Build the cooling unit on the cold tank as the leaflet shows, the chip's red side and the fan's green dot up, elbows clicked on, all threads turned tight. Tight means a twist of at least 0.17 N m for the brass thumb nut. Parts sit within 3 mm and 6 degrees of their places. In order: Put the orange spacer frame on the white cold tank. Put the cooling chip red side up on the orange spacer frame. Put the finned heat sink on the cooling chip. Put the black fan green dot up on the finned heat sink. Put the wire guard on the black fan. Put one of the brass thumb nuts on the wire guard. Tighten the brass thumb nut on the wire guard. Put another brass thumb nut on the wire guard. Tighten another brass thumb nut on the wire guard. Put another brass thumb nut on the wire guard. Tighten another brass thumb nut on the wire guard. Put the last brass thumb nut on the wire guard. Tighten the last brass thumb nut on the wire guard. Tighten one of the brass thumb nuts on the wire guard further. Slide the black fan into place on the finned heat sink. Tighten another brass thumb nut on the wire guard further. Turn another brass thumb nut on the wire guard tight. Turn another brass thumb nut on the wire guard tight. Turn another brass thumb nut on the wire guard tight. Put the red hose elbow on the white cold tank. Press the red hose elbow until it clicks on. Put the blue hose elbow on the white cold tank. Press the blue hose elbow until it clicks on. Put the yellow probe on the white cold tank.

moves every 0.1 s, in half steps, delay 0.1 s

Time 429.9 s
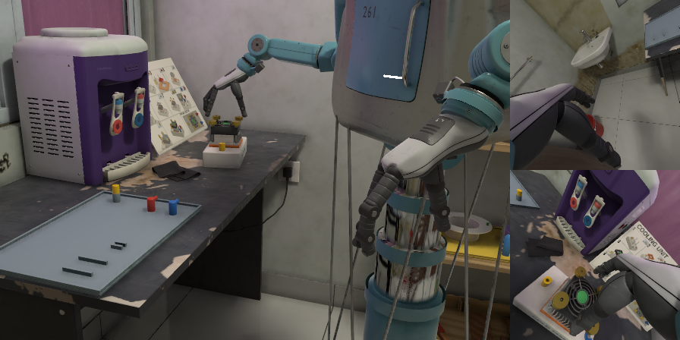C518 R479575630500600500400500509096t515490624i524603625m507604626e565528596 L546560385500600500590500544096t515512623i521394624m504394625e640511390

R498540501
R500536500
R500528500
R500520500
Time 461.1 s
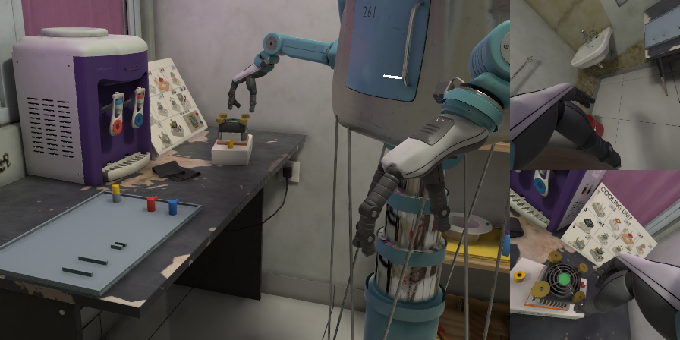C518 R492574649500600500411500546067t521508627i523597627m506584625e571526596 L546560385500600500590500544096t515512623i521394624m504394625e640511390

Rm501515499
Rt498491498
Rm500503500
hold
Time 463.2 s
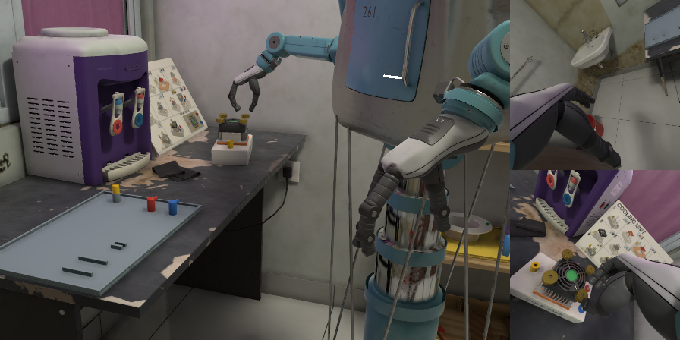C518 R493574648500600500403500523027t516527623i523570625m506570624e572522599 L546560385500600500590500544096t515512623i521394624m504394625e640511390

R501500497500490500500t500508498i500495499m500496499
R501500497500490500500t499488503i501505501m500504502
R502502499500490500500
R502502499500490500500
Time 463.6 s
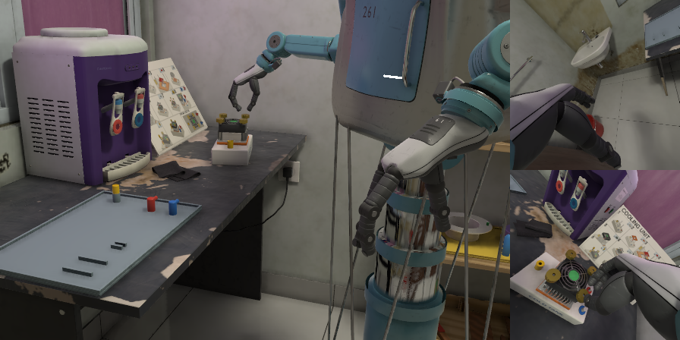C518 R493574647500600500401500515021t516531623i523567624m506567624e572522600 L546560385500600500590500544096t515512623i521394624m504394625e640511390

R501500497500490500500
R501500497500490500500m500501500
R502502499500490500500
hold
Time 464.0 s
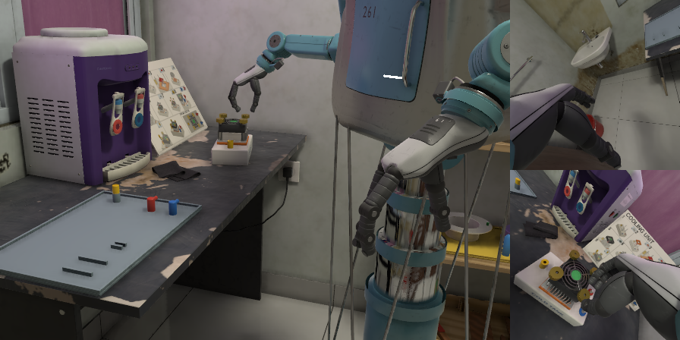C518 R494575647500600500400500508031t515524624i524570625m506570625e571521601 L546560385500600500590500544096t515512623i521394624m504394625e640511390

hold
hold
R500504500497496499500
R502510499497494499500
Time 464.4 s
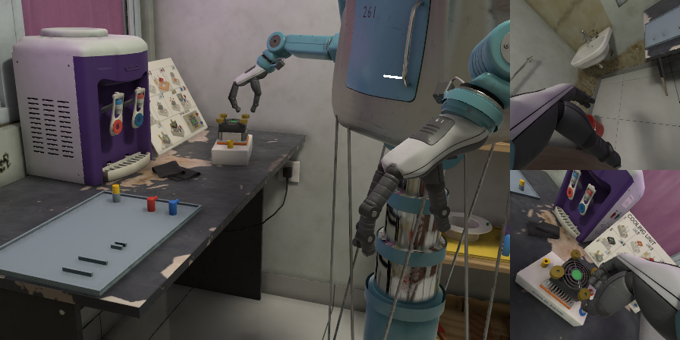C518 R494575647500600500400500506031t515524624i524570625m506570625e571521601 L546560385500600500590500544096t515512623i521394624m504394625e640511390

R502514499
R500514500
R500514500
R500514500
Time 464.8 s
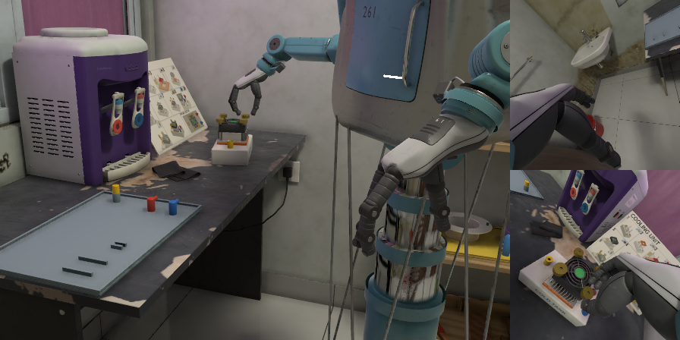C518 R494578647500600499400500504031t515524624i524570625m506570625e570521602 L546560385500600500590500544096t515512623i521394624m504394625e640511390

R500510500
R500508500
hold
hold
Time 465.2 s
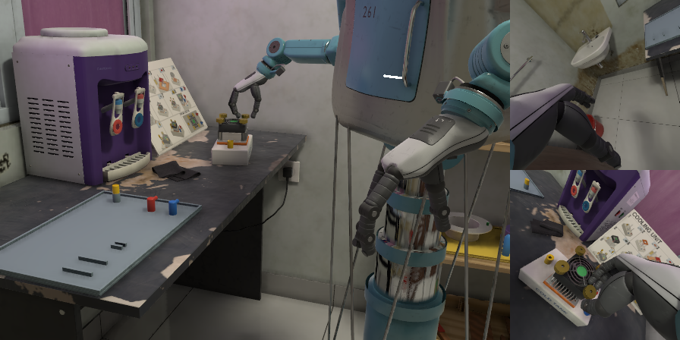C518 R494580647500600499400500504031t515524624i524570625m506570625e569522601 L546560385500600500590500544096t515512623i521394624m504394625e640511390

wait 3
Rt500506500i500496500m500495500
Ri500490500m500490500
Rm500495500
R499500498t500505500i500496500m500495500
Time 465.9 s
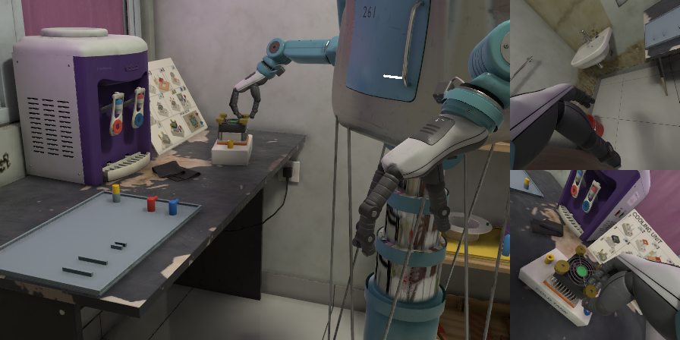C518 R494580647500600499400500504021t515528625i524564625m506564625e569522601 L546560385500600500590500544096t515512623i521394624m504394625e640511390

Rt500505499m500498499
R502500499500502500500t502518494i498493497m500492496
Rt503528489i498487495m499488494
R500500500500504500500t502521492i498489496m499490495
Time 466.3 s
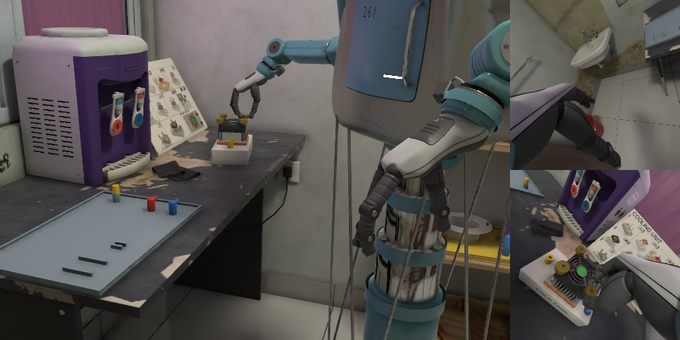C518 R494580647500600499400500504017t515531624i524563625m506562625e569522601 L546560386500600500590500544096t515512623i521394624m504394625e640511390

R499500498500514500500t502521493i498489497m499489496
R497498499500524500500
R498498501500530500500
R500500500500534500500t505523491i498489496
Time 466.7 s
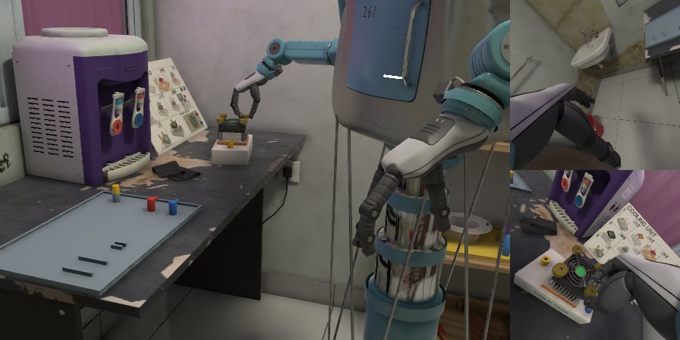C518 R494580646500600499401500516016t513531624i524562625m506562625e571523599 L546560385500600500590500544096t515512623i521394624m504394625e640511390

R500500500503536501500t506526490i498488496m500487495
R498500501502532499500t508529488i498486495m500485493
R498500501500520500500t509530488m500484493
hold
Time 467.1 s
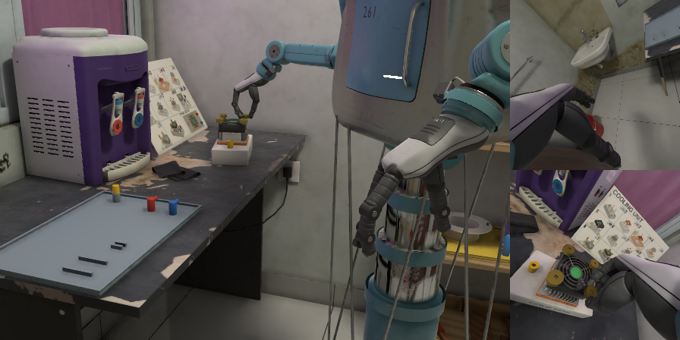C518 R494580646500600500408500539014t511532624i525561625m506561625e573526595 L546560385500600500590500544096t515512623i521394624m504394625e640511390

Rt511530488i496486495m499485493
hold
R500500500500502500500t511527489i496488495m499487494
R500500500500510500500t512526490m500488494
R499500498500520500500t512525491i497488496
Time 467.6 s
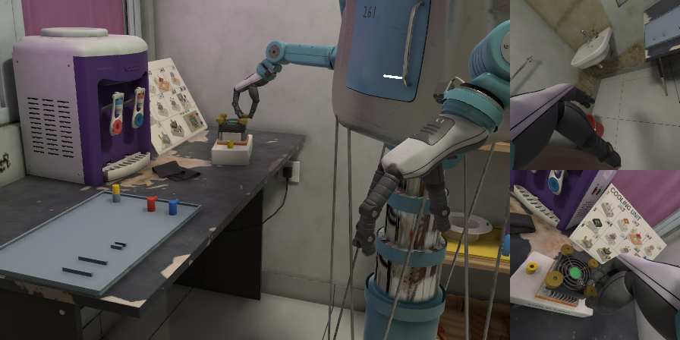C518 R494580646500600500409500541014t511532624i525561625m506561625e573527594 L546560385500600500590500544096t515512623i521394624m504394625e640511390

R498500497500524500500i497487495m500489495
R498500497500524500500t511527489i497485495m499488495
hold
hold
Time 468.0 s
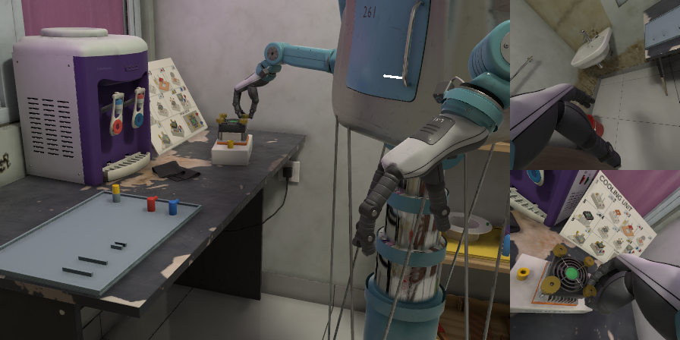C518 R494580647500600500416500555014t511532624i525562625m506560625e572529591 L546560386500600500590500544096t515512623i521394624m504394625e640511390

Rt514526490m499489495
hold
R497500495498504501500t514524491i497487495m500490496
R497500495498514501500
R497500495499522498500t515523491m500491496
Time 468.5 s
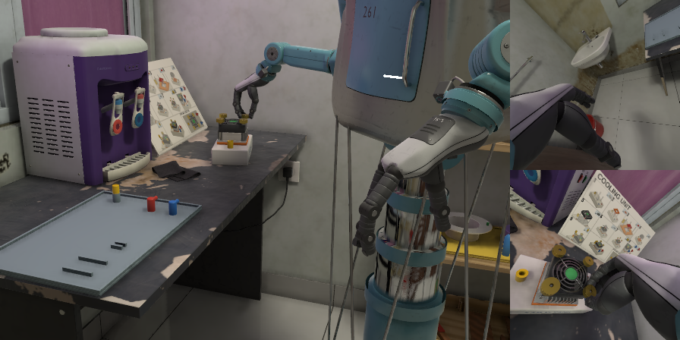C518 R494580647499600500418500557014t511532624i525562625m506560625e572530591 L546560386500600500590500544096t515512623i521394624m504394625e640511390

R497500495499516498500
Rm499491496
Rt516523491m500493496
hold
R499500498500500500500
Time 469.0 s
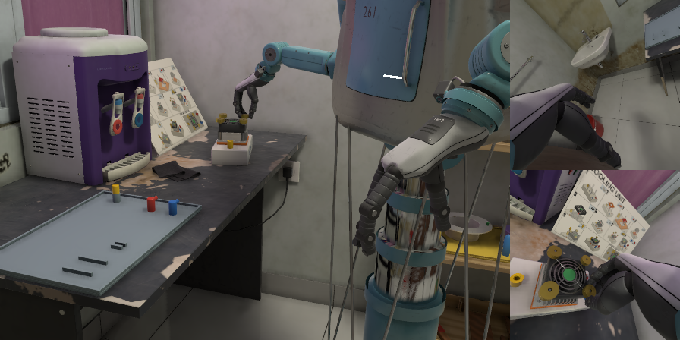C518 R494580647500600500423500564014t511532624i525563625m506559624e571532589 L546560386500600500590500544096t515512623i521394624m504394625e640511390

hold
Ri496484494m500495498
Ri497483494m500500501
hold
Rt508515495i498488496
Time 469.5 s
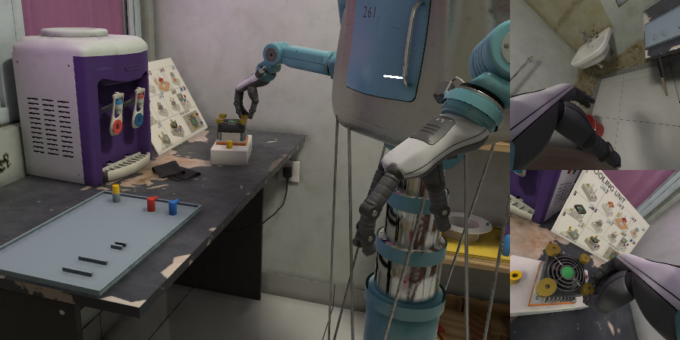C518 R495580647500600500423500564011t516533624i524564626m506554622e571531589 L546560386500600500590500544096t515512623i521394624m504394625e640511390

Rt502503499i499497499m500499499
Rt500499500i500501500m500500499
Rt500499500i500501500m500501499
Rt501499500i500502500m500502500
Rt502498500i500503500m500503500
